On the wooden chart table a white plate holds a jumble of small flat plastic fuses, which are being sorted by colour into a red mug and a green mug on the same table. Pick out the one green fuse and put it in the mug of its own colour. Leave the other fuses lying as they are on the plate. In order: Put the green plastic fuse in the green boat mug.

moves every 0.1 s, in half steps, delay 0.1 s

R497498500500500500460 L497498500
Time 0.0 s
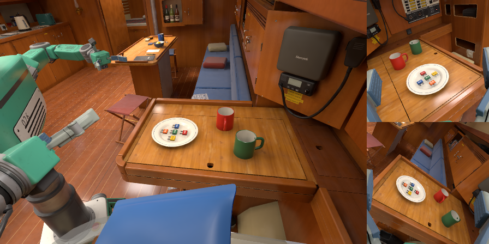C535 R443551326512509599590458493116e390597223 L417567466576507435435498424116e296565528

R502492507502498504460
R508484515506498508460
R519474530510496516460
R529464546513496525460
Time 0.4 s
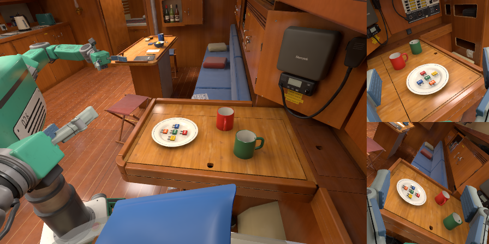C535 R444549328510507599592462493076e392595223 L417567466576507435435498424116e296565528

R539462559514498530462
R546464563514500533500
R550470567513502535500
R554476570511506536500
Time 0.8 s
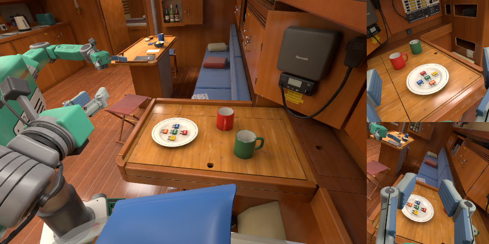C535 R454542341508500600599485492033e406580222 L417567466576507435435498424116e296565528

R555484571508510536500
R557490572504512535500
R555500577501514535500
R555508577501516535500
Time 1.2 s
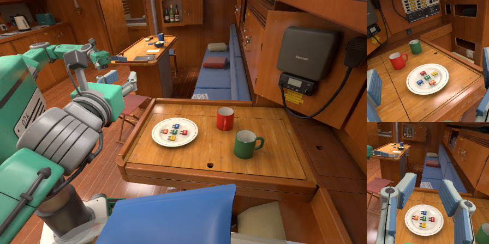C535 R466540357514499599598513486033e422561227 L417567466576507435435498424116e296565528

R554516575500518534500
R552522574497520531500e548376570
R550530574492522530500e546384582
R547540574490524531500
